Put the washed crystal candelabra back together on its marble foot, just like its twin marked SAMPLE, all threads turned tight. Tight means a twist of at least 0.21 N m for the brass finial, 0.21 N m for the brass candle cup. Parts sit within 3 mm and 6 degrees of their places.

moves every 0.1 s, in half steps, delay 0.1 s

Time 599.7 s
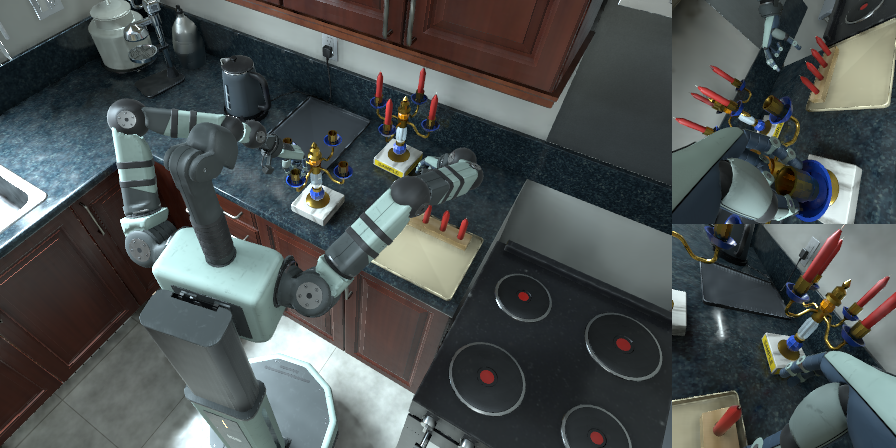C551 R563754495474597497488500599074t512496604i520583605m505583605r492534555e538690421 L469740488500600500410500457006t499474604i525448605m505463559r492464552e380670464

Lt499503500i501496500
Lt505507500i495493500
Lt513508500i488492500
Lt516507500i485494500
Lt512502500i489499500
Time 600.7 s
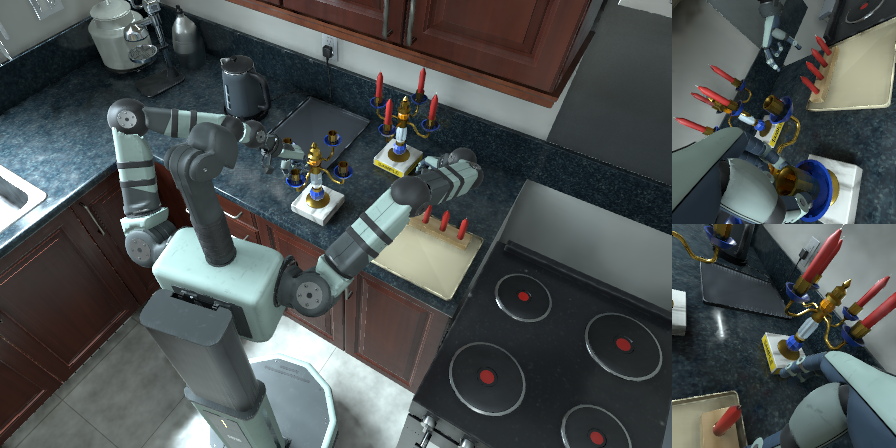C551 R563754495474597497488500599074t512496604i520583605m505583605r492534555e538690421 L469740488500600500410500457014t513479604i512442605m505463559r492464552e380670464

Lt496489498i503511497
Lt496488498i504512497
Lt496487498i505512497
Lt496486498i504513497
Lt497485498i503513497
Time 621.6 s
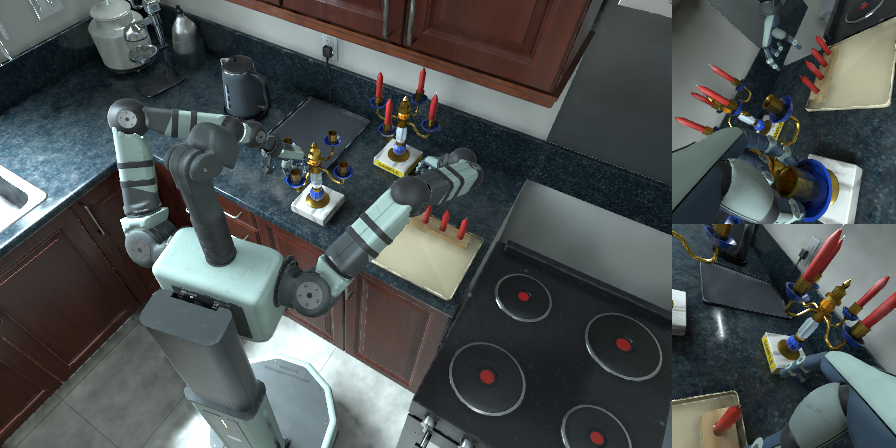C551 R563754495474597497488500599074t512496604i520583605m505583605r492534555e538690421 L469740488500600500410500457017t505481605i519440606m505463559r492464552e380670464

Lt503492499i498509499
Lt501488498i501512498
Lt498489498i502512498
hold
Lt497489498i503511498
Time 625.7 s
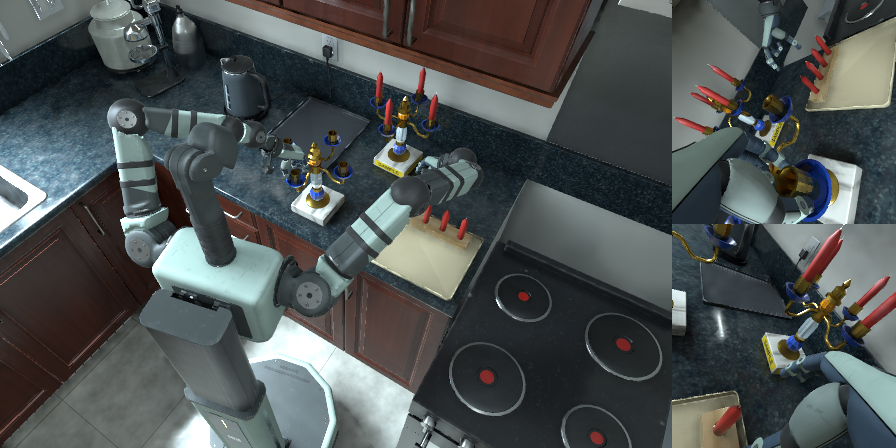C551 R563754495474597497488500599074t512496604i520583605m505583605r492534555e538690421 L469740488500600500410500457017t513481605i512440605m505463559r492464552e380670464

Lt498489498i502511498
Lt497490498
Lt496489497i503511497
Lt496489497i504511497
Lt496488498i505512497
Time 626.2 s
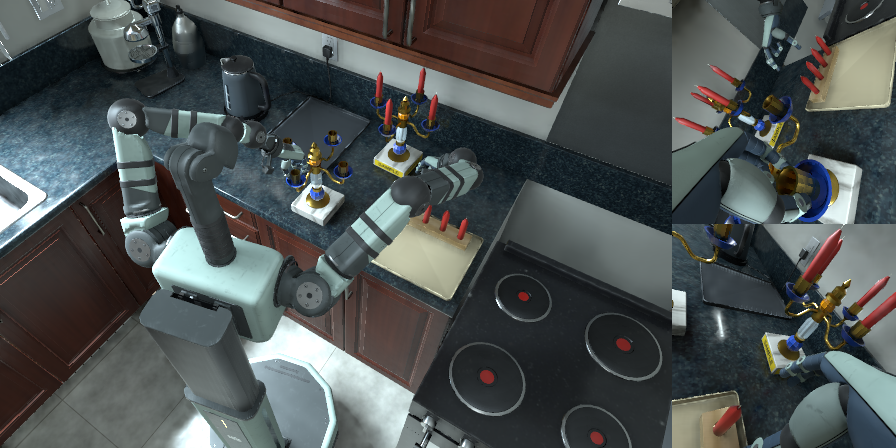C551 R563754495474597497488500599074t512496604i520583605m505583605r492534555e538690421 L469740488500600500410500457013t511479604i513443605m505463559r492464552e380670464

Lt496487498i505512497
Lt497486498i503513497
Lt498485498i501513497
hold
Lt496497500i503502500
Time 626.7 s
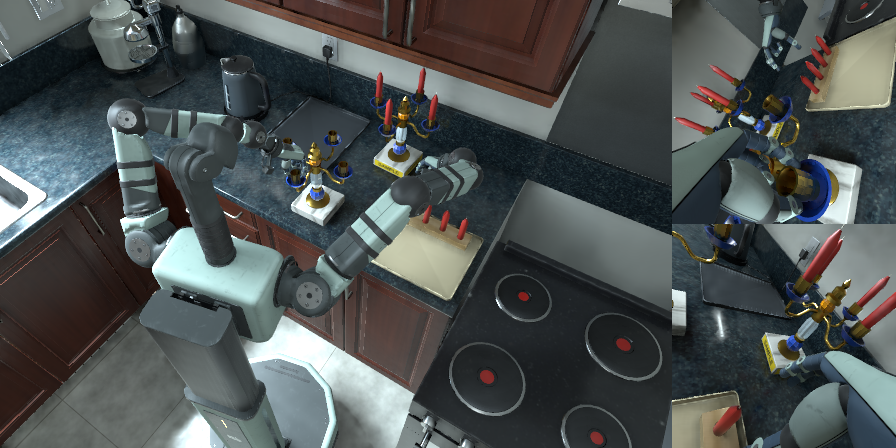C551 R563754495474597497488500599074t512496604i520583605m505583605r492534555e538690421 L469740488500600500410500457008t501475604i523447605m505463559r492464552e380670464

Lt495500500i505499500
L497500499t496501500i504498500
Lt501504500i499495500
Lt509507500i492493500
Lt515508500i486493500
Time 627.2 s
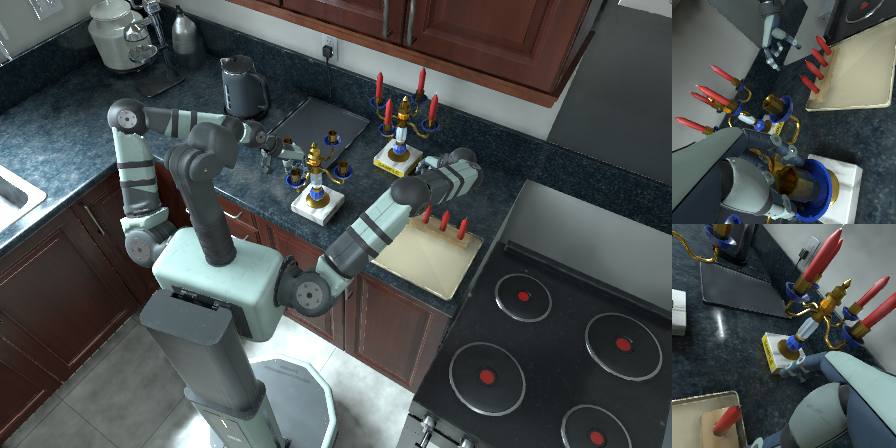C551 R563754495474597497488500599074t512496604i520583605m505583605r492534555e538690421 L469740488500600500410500457008t496475604i528446605m505463559r492464552e380670464

Lt515506500i487495500
Lt510500499i492501499
Lt504493499i497508499
Lt501488498i500512498
Lt498489498i502512498
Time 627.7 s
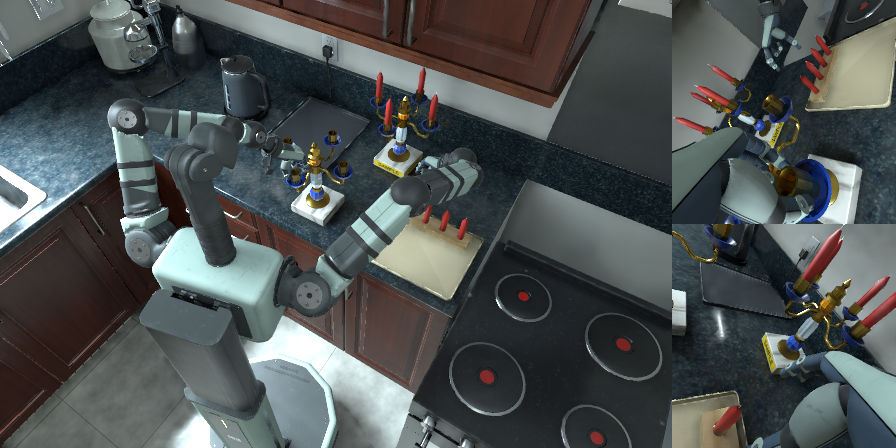C551 R563754495474597497488500599074t512496604i520583605m505583605r492534555e538690421 L469740488500600500410500457016t513480604i512441605m505463559r492464552e380670464

hold
Lt497489498
Lt496489497i503511497
Lt495488498i504512497
Lt495487498i505512497
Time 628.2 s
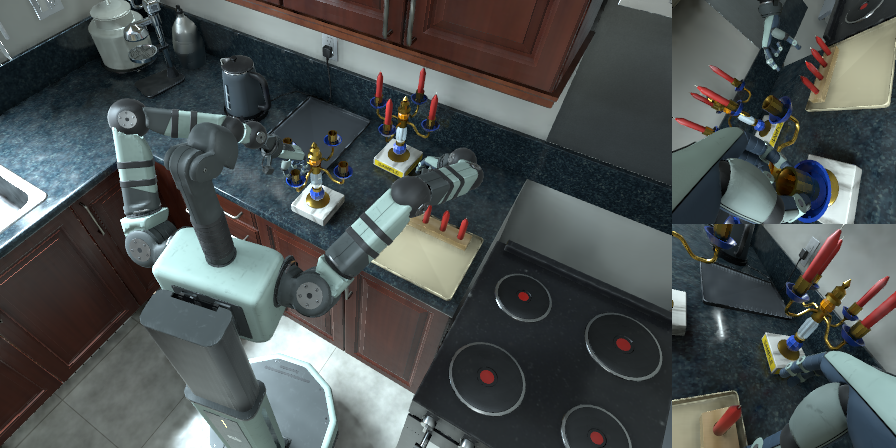C551 R563754495474597497488500599074t512496604i520583605m505583605r492534555e538690421 L469740488500600500410500457013t510479604i515443605m505463559r492464552e380670464

Lt496486498i504513497
Lt497485498i503513497
Lt499485498i501513497
Lt496496500i503503500
Lt496499500i504500500
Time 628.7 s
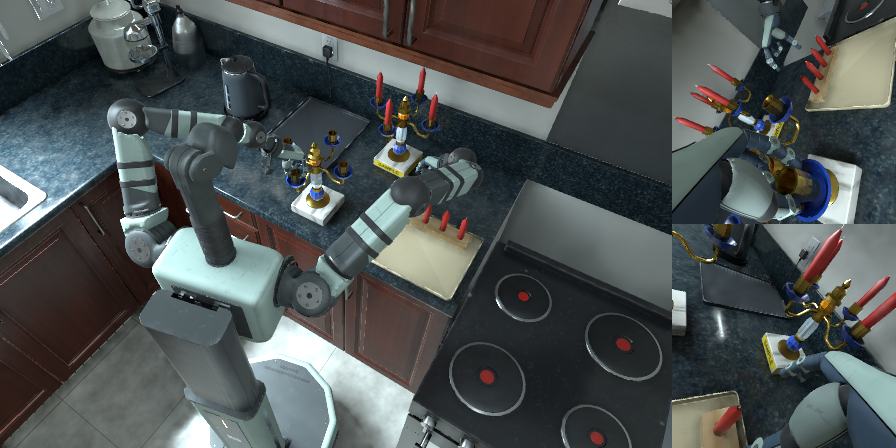C551 R563754495474597497488500599074t512496604i520583605m505583605r492534555e538690421 L469740488500600500410500457006t500474604i525448605m505463559r492464552e380670464

Lt495501500i504498500
Lt498503500i501497500
Lt505506500i495494500
Lt513508500i488492500
Lt516507500i485494500
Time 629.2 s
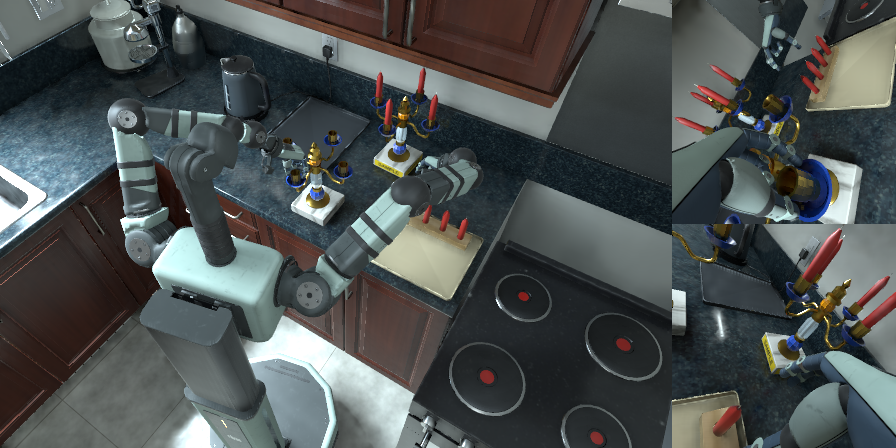C551 R563754495474597497488500599074t512496604i520583605m505583605r492534555e538690421 L469740488500600500410500457012t499478605i525443606m505463559r492464552e380670464

Lt512502499i489498500
Lt506496499i495505499
Lt502489498i500511498
Lt501488498i501513498
Lt499489498i502511498
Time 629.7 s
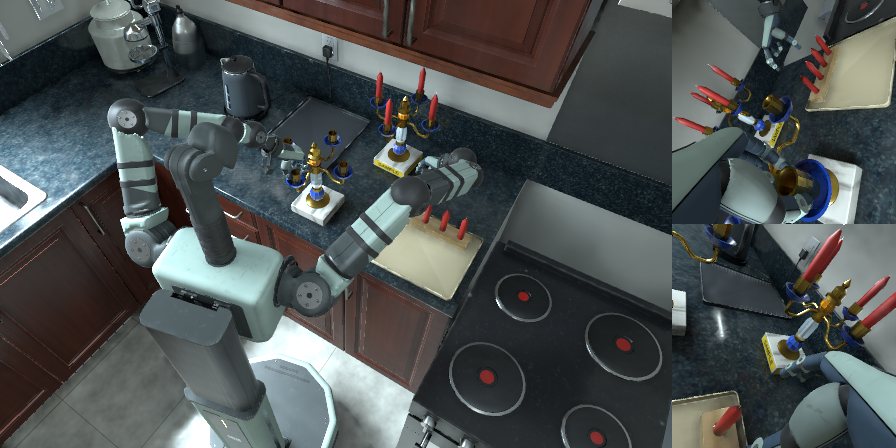C551 R563754495474597497488500599074t512496604i520583605m505583605r492534555e538690421 L469740488500600500410500457014t512479604i512443605m505463559r492464552e380670464

Lt498490498
Lt497489498i503511497
Lt496488498i504512497
Lt495487498i505512497
Lt496486498i505513497
Lt497485498i503513497
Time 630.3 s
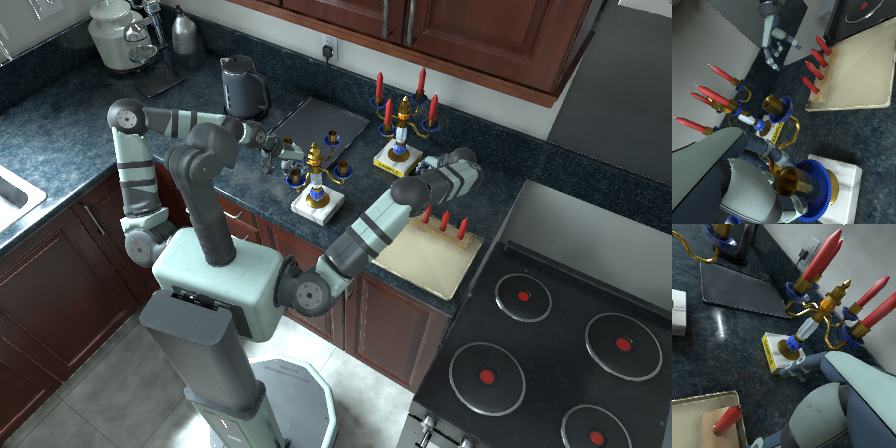C551 R563754495474597497488500599074t512496604i520583605m505583605r492534555e538690421 L469740488500600500410500457012t506478605i518444606m505463559r492464552e380670464

Lt499485498i501513497
Li499513497
Lt496497500i504502500
Lt495500500i505499500
Lt497502500i504497500
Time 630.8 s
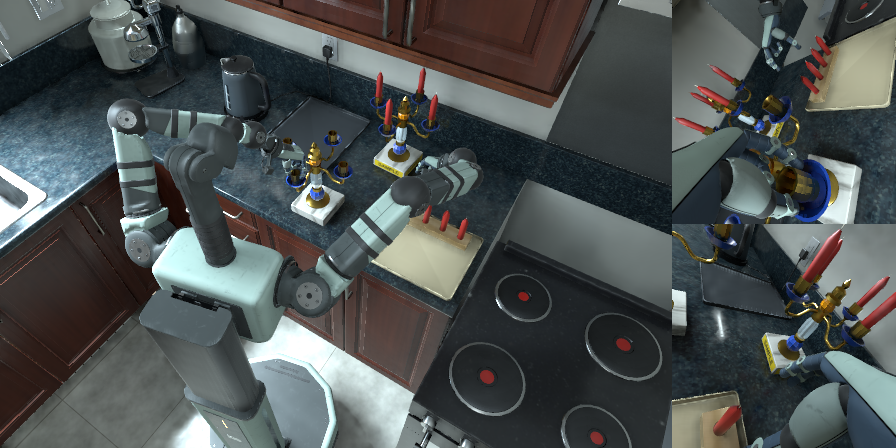C551 R563754495474597497488500599074t512496604i520583605m505583605r492534555e538690421 L469740488500600500410500457006t498475605i526448606m505463559r492464552e380670464

Lt502505500i498494500
Lt510508500i490492500
Lt516507500i485493500
Lt514504499i487497499
Lt508498499i493502499
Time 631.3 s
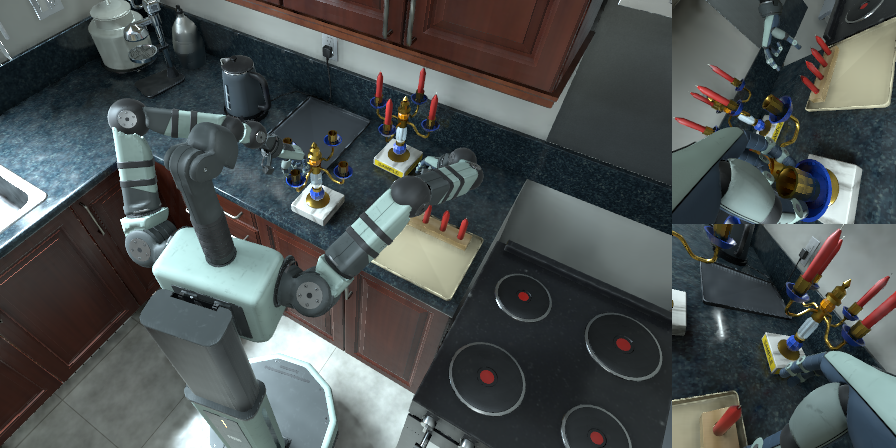C551 R563754495474597497488500599074t512496604i520583605m505583605r492534555e538690421 L469740488500600500410500457018t508482605i517439606m505463559r492464552e380670464

Lt503492499i498509499
Lt501488498i501512498
Lt499489498i502511498
Lt498490498i502511498
Lt497490497i503511497
Lt496489497i504511497
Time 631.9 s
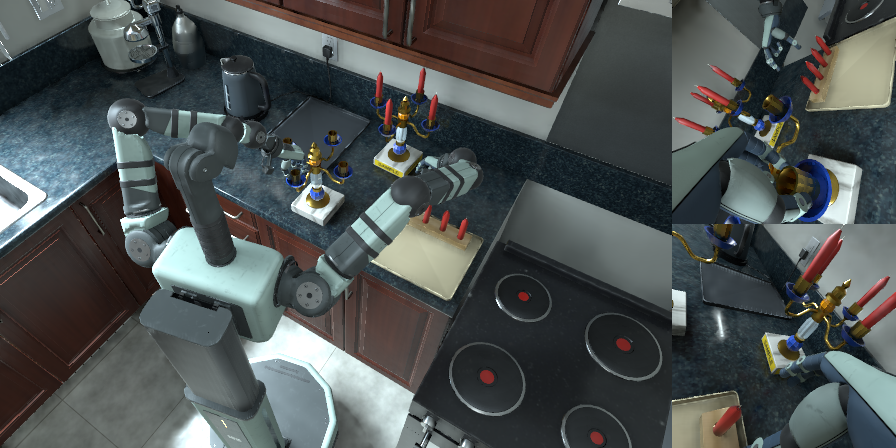C551 R563754495474597497488500599074t512496604i520583605m505583605r492534555e538690421 L469740488500600500410500457013t512479604i513443605m505463559r492464552e380670464

Lt496488498i505512497
Lt496487498i504512497
Lt497486498i503513497
Lt498485498i502513497
Li500513497
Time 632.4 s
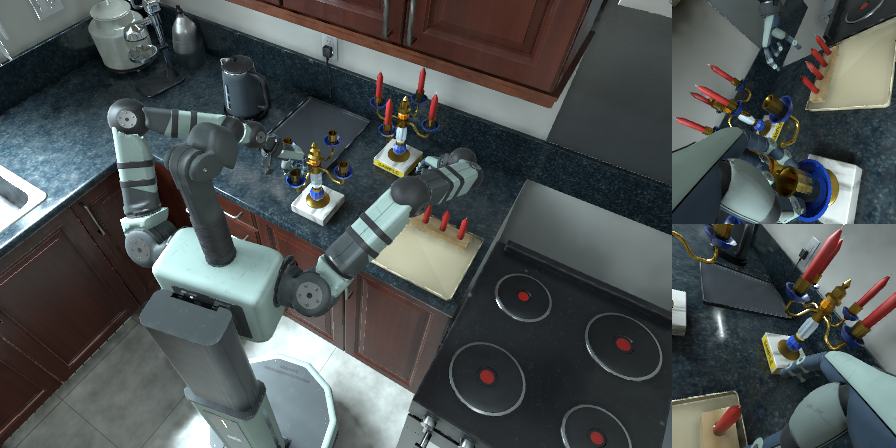C551 R563754495474597497488500599074t512496604i520583605m505583605r492534555e538690421 L469740488500600500410500457010t504477604i521445605m505463559r492464552e380670464

Lt496496500i503502500
Lt496500500i504499500
Lt496501500i504498500
Lt500504500i500496500
Lt507507500i494493500
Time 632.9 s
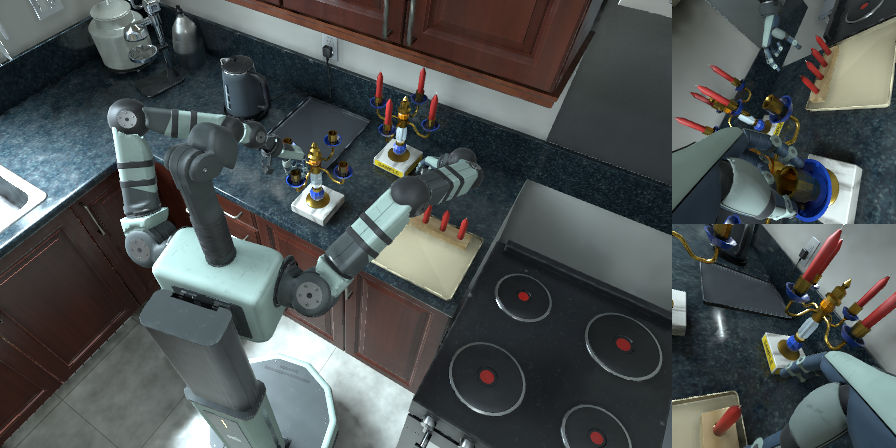C551 R563754495474597497488500599074t512496604i520583605m505583605r492534555e538690421 L469740488500600500410500457007t496475604i528447605m505463559r492464552e380670464

Lt514508500i487492500
Lt515506500i485494500
Lt511501499i490500499
Lt505494499i496507499
Lt502489498i501512498
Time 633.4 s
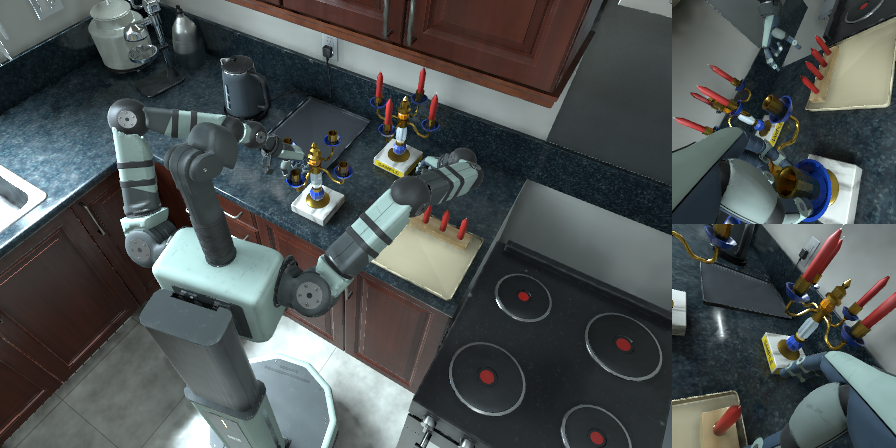C551 R563754495474597497488500599074t512496604i520583605m505583605r492534555e538690421 L469740488500600500410500457019t512482604i513439605m505463559r492464552e380670464

Lt501488498i502512498
Lt498490498
Lt497490498
Lt496489498i503511497
Lt495488498i504512497
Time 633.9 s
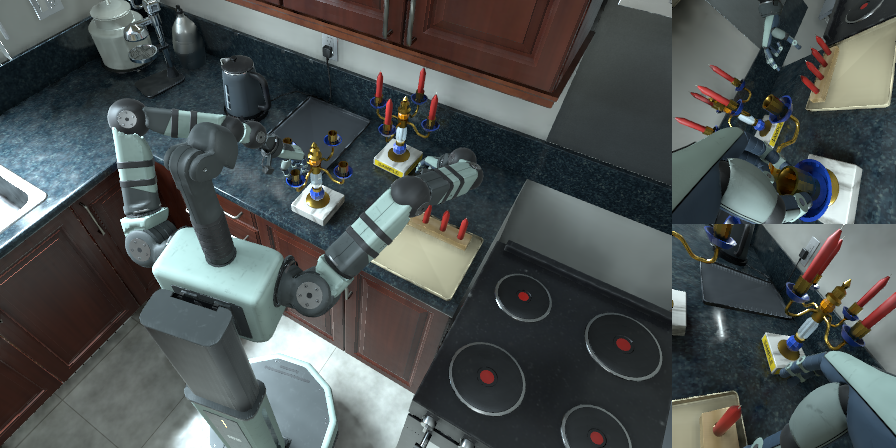C551 R563754495474597497488500599074t512496604i520583605m505583605r492534555e538690421 L469740488500600500410500457013t512479604i513443605m505463559r492464552e380670464

Lt495487498i505512497
Lt496486498i504513497
Lt498485498i503513497
Lt499485498i501513497
hold
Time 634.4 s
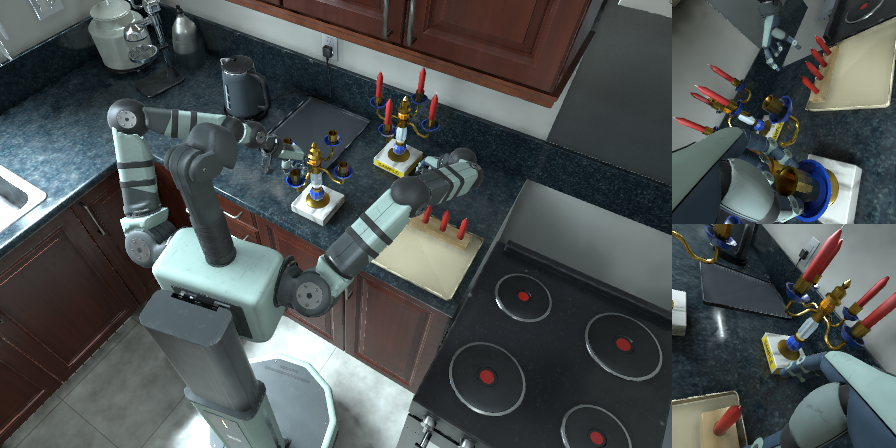C551 R563754495474597497488500599074t512496604i520583605m505583605r492534555e538690421 L469740488500600500410500457009t502476604i522446605m505463559r492464552e380670464

Lt496498500i504501500
Lt495501500i505498500
Lt497503500i503497500
Lt504506500i497494500
Lt512508500i489492500
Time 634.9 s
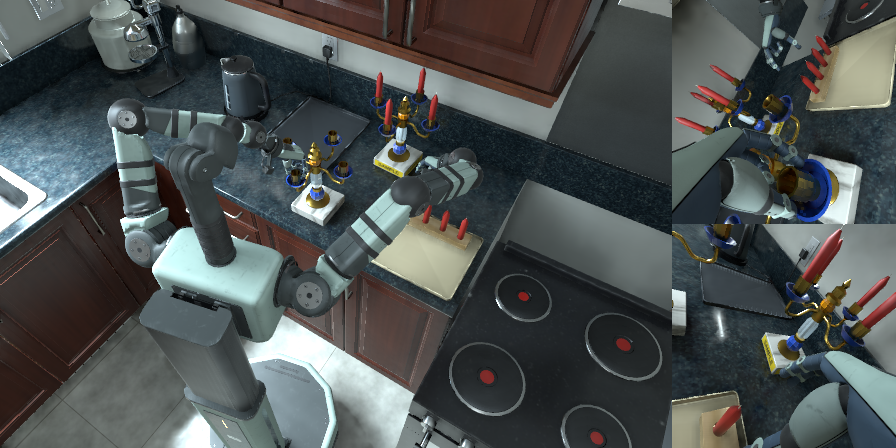C551 R563754495474597497488500599074t512496604i520583605m505583605r492534555e538690421 L469740488500600500410500457008t495475604i528447605m505463559r492464552e380670464

Lt516507500i485493500
Lt513503499i488497500
Lt507497499i494504499
Lt503491498i499510498
Lt501488498i501513498
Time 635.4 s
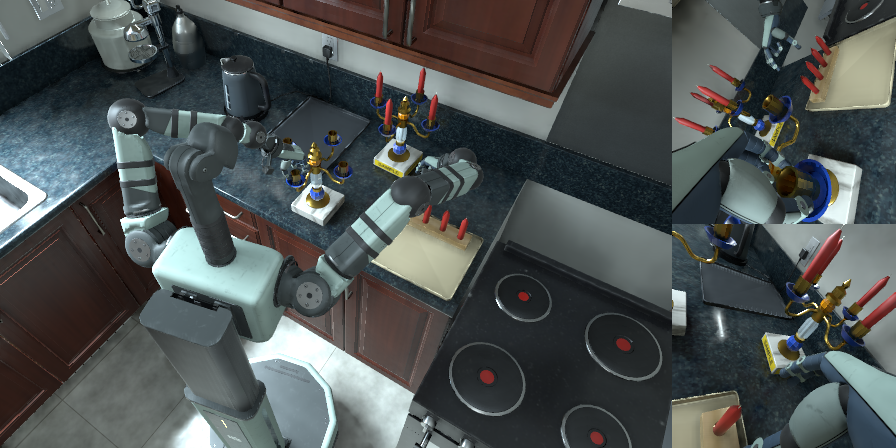C551 R563754495474597497488500599074t512496604i520583605m505583605r492534555e538690421 L469740488500600500410500457017t513481604i512440605m505463559r492464552e380670464

Lt498489498
Li502511498
Lt496489498i503511497
Lt496488498i504512497
Lt495487498i505512497
Lt496486498i505512497
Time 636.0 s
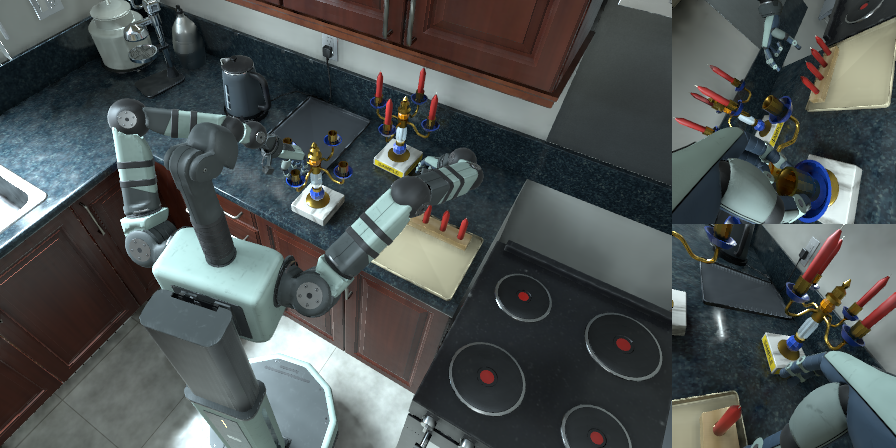C551 R563754495474597497488500599074t512496604i520583605m505583605r492534555e538690421 L469740488500600500410500457013t510479605i515443605m505463559r492464552e380670464

Lt497485498i504513497
Lt498485498i501513497
Li500513497
Lt496497500i503502500
Lt494500500i504499500
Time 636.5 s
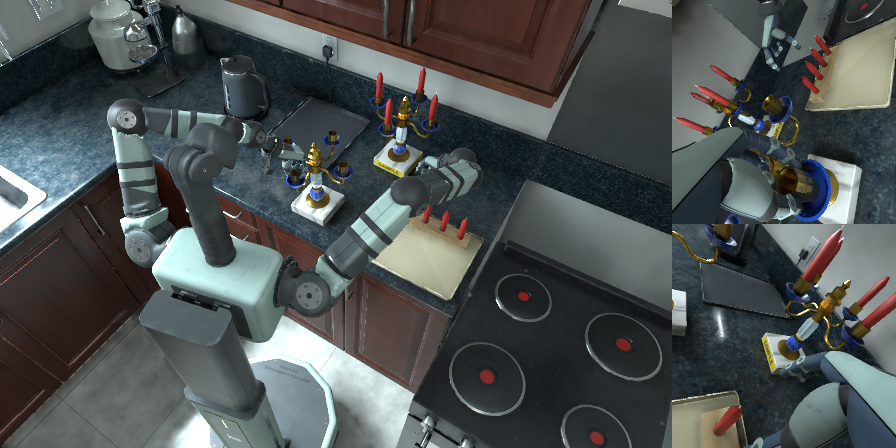C551 R563754495474597497488500599074t512496604i520583605m505583605r492534555e538690421 L469740488500600500410500457006t500475605i525448605m505463559r492464552e380670464

Li503497500
Lt501504500i499495500
L496500497t509507500i492492500
Lt515508500i486492500
Lt515506499i486495500
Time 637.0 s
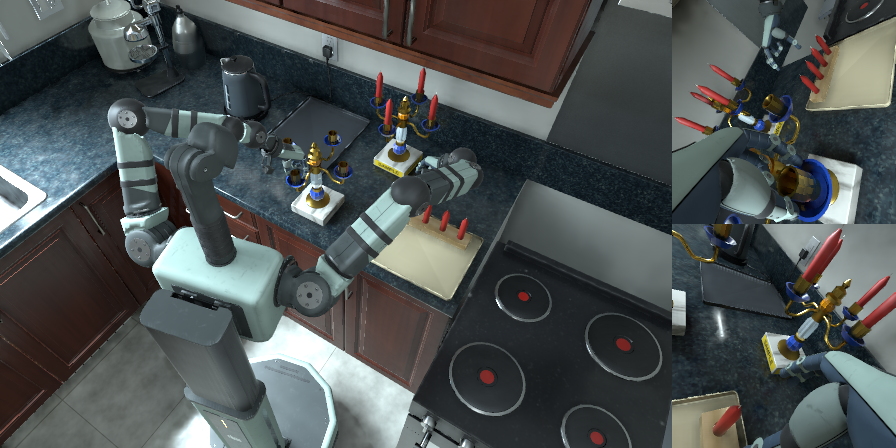C551 R563754495474597497488500599074t512496604i520583605m505583605r492534555e538690421 L469741488500600500410500457012t499478605i525443605m505463559r492464552e380670464

Lt510500499i492501499
Lt504493499i497508499
Lt501488498i501513498
Lt498489498i502512498
hold
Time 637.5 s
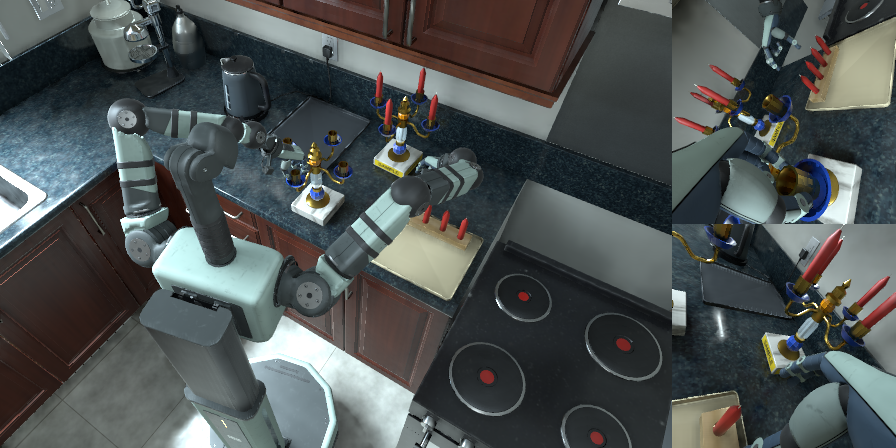C551 R563754495474597497488500599074t512496604i520583605m505583605r492534555e538690421 L469741488500600500410500457014t513479604i512442605m505463559r492464552e380670464

Lt497490498
Lt496489498i503511497
Lt495488498i504512497
Lt495487498i505512497
Lt496486498i504513497
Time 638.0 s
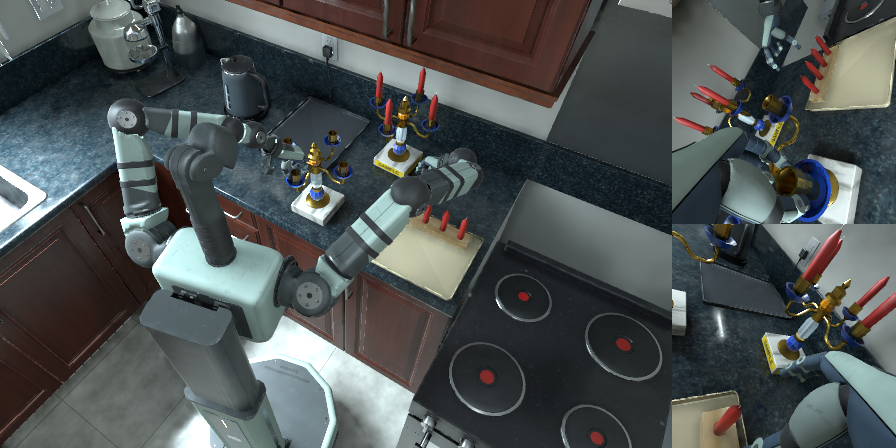C551 R563754495474597497488500599074t512496604i520583605m505583605r492534555e538690421 L469741488500600500410500457013t509478604i516443605m505463559r492464552e380670464

Lt498485498i503513497
Li501513497
Lt496496500i503504500
Lt496499500i504501500
Lt495501500i504499500
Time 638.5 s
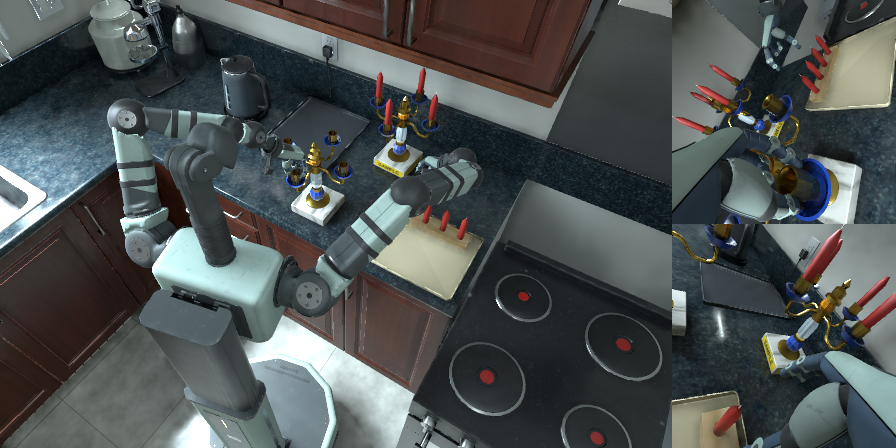C551 R563754495474597497488500599074t512496604i520583605m505583605r492534555e538690421 L469741488500600500410500457006t499474604i525448606m505463559r492464552e380670464

Lt499503500i502497500
Lt505506500i495493500
Lt513508500i488492500
Lt516507500i485494500
Lt512503499i489499499
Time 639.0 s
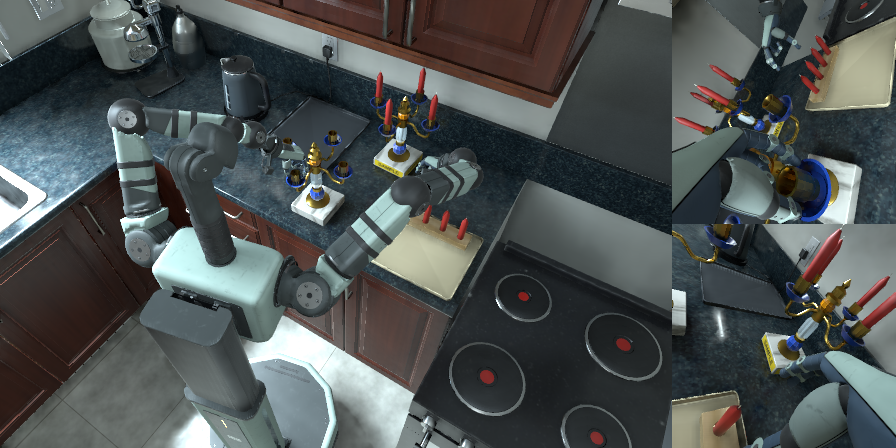C551 R563754495474597497488500599074t512496604i520583605m505583605r492534555e538690421 L469741488500600500410500457014t502479605i523441606m505463559r492464552e380670464

Lt506496499i495505499
Lt502489498i500511498
Lt501487498i501512498
Lt498490498i502511498
Lt497490498i502511498
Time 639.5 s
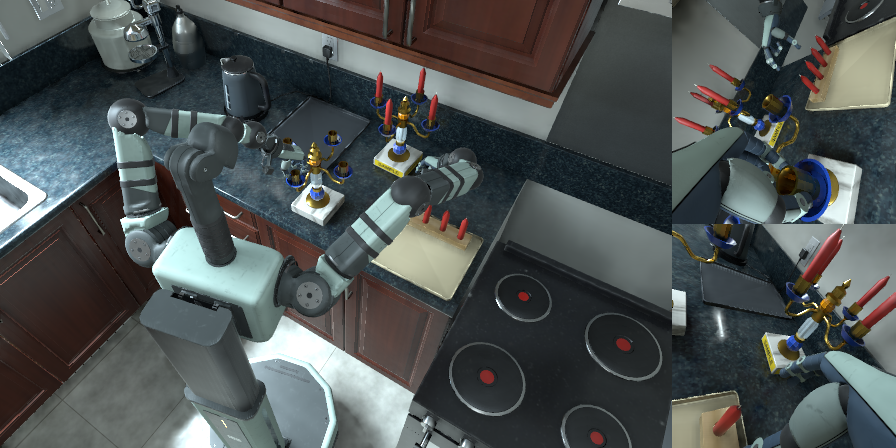C551 R563754495474597497488500599074t512496604i520583605m505583605r492534555e538690421 L469741488500600500410500457013t513479604i512442605m505463559r492464552e380670464

Lt496489497i503511497
Lt496489498i504512497
Lt496487498i505512497
Lt496486498i505513497
Lt497485498i503513497
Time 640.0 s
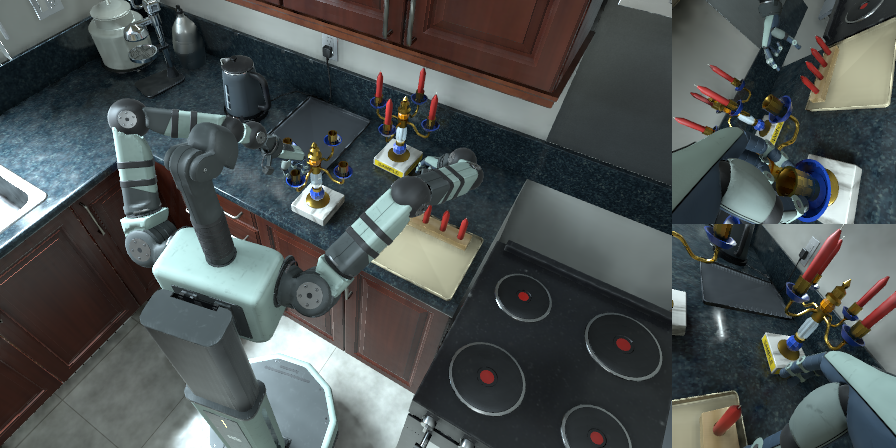C551 R563754495474597497488500599074t512496604i520583605m505583605r492534555e538690421 L469741488500600500410500457012t507478604i517443605m505463559r492464552e380670464

Li501513497
Lt501486498i499513497
Lt496498500i503502500
Lt495501500i505499500
Lt496502500i503497500
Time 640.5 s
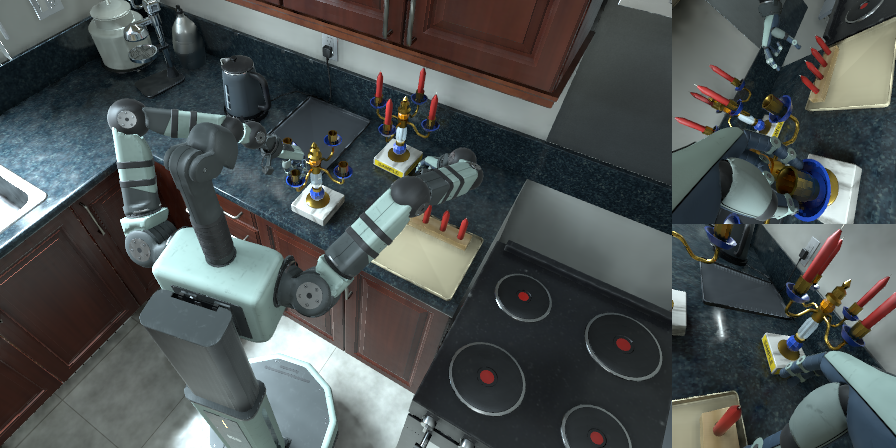C551 R563754495474597497488500599074t512496604i520583605m505583605r492534555e538690421 L469741488500600500410500457005t498474604i526448605m505463559r492464552e380670464

Lt502505500i498494500
Lt510508500i490492500
Lt516508500i485493500
Lt514504499i487497499
Lt509498499i493502499
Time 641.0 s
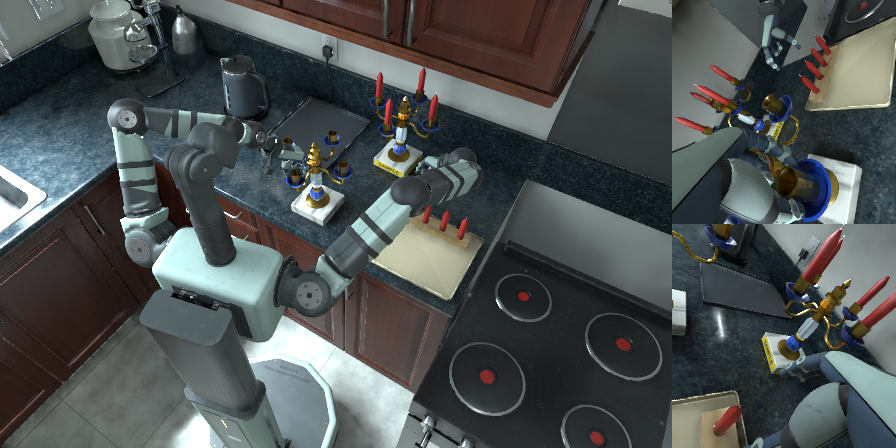C551 R563754495474597497488500599074t512496604i520583605m505583605r492534555e538690421 L469741488500600500410500457017t505481605i519440606m505463559r492464552e380670464

Lt504492499i499509499
Lt501488498i501512498
Lt498489498i502512498
hold
Lt497489498i503511498
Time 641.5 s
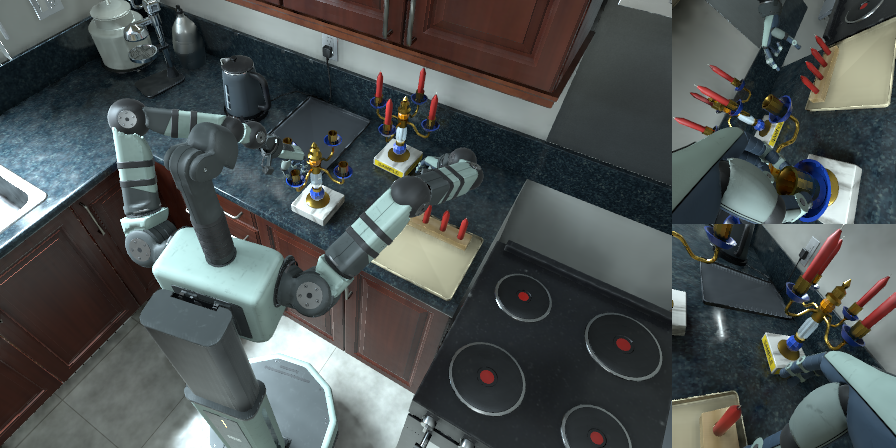C551 R563754495474597497488500599074t512496604i520583605m505583605r492534555e538690421 L469741488500600500410500457013t513479604i513442605m505463559r492464552e380670464

Lt496489498i503511497
Lt495488498i504512497
Lt495486498i504513497
Lt496485498i504513497
Lt497485498i503513497
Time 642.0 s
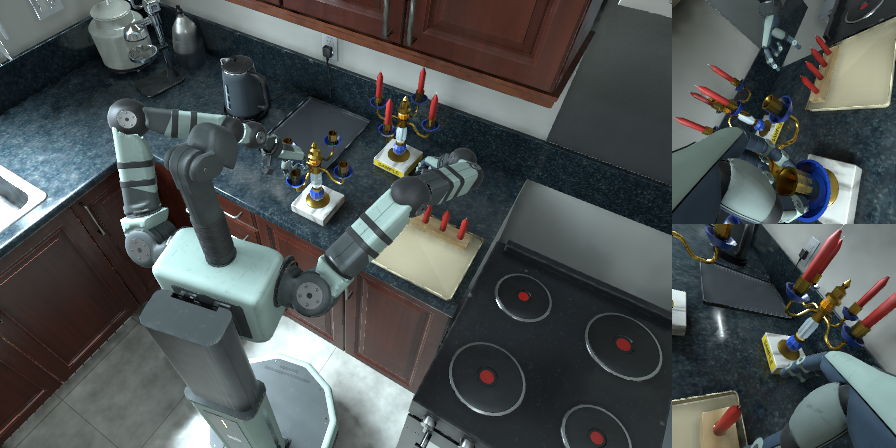C551 R563754495474597497488500599074t512496604i520583605m505583605r492534555e538690421 L469740488500600500410500457012t507478605i518444605m505463559r492464552e380670464

Lt499485498i501513497
Lt494496499i503503500
Lt492498499i504499500
Lt493499499i504498500
Lt498503499i500496499
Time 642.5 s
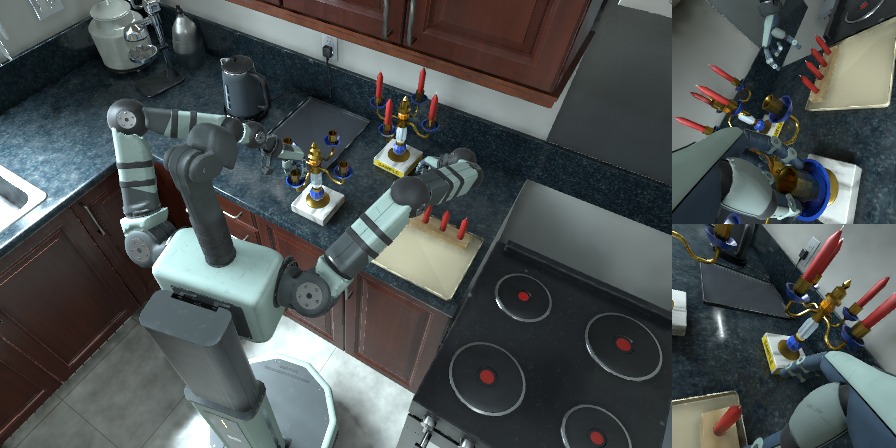C551 R563754495474597497488500599074t512496604i520583605m505583605r492534555e538690421 L469740488500600500410500457007t498475605i527448606m505463559r492464552e380670464

Lt507507500i494493500
Lt514508500i487492500
Lt516506500i486494500
Lt511501499i490500500
Lt505494498i496506499
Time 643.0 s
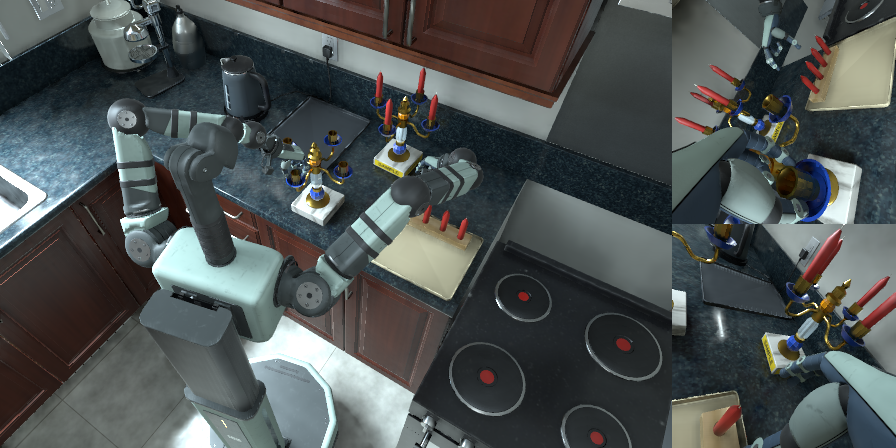C551 R563754495474597497488500599074t512496604i520583605m505583605r492534555e538690421 L469741488500600500410500457018t508482605i517439605m505463559r492464552e380670464

Lt502489498i500512498
Lt500488498i501512498
Lt498490498i502511498
Lt497490498
Lt496489498i503511497
Lt495488498i504512497
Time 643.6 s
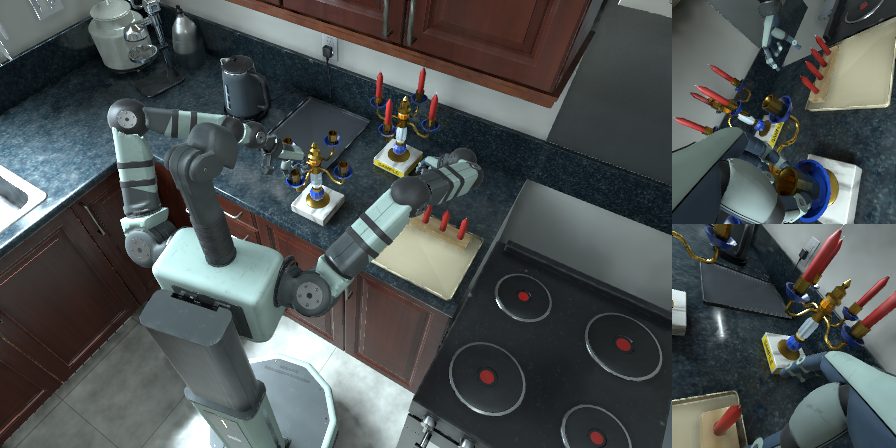C551 R563754495474597497488500599074t512496604i520583605m505583605r492534555e538690421 L469741488500600500410500457013t512479604i513442605m505463559r492464552e380670464

Lt494487498i505512497
Lt494486498i505513497
Lt494485498i503513497
Lt495484498i501513497
Li499512497
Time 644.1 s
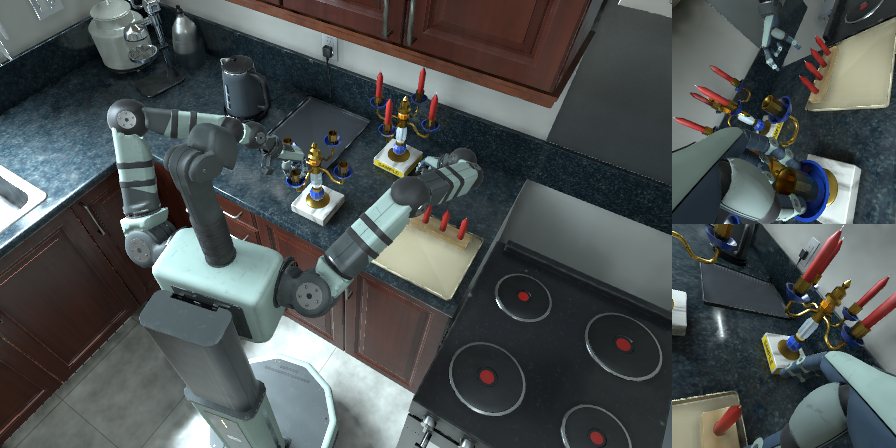C551 R563754495474597497488500599074t512496604i520583605m505583605r492534555e538690421 L469740488500600500410500457009t504477605i523447605m505463559r492464552e380670464

Lt493497499i504500500
Lt492499498i505498500
Lt495501499i503496500
Lt503505500i497494500
Lt511508500i489492500
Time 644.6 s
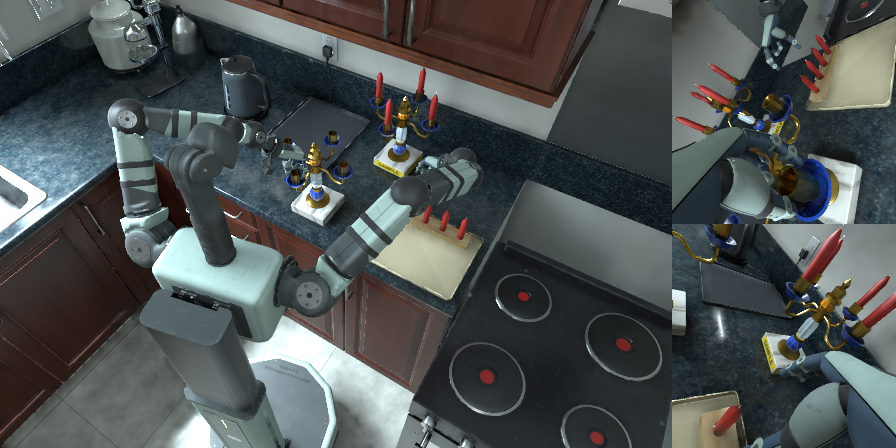C551 R563754495474597497488500599074t512496604i520583605m505583605r492534555e538690421 L469741489500600500410500457009t496476604i528446605m505463559r492464552e380670464

Lt516507500i485493500
Lt513503499i488497500
Lt507497499i494504500
Lt503491498i500510498
Lt501488498i502513498
